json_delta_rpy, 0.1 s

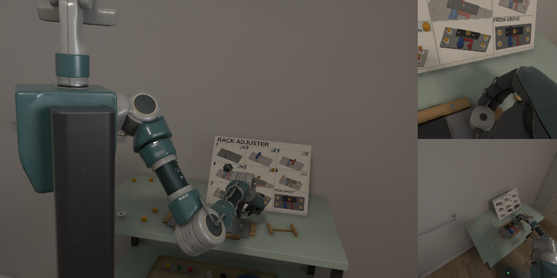R 167 -614 910, 41 3 -91, 13 -99 2, 29, tips 15 24 125, 24 67 125, 6 67 125, -10 42 60, -21 41 54. Base. Camera -828 109 1478, 85 -47 -23, -47 -88 7

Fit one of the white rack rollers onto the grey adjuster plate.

{"arm": {"position": {"x": 0.0, "y": 0.0, "z": -0.7}, "grip": 0.14}}
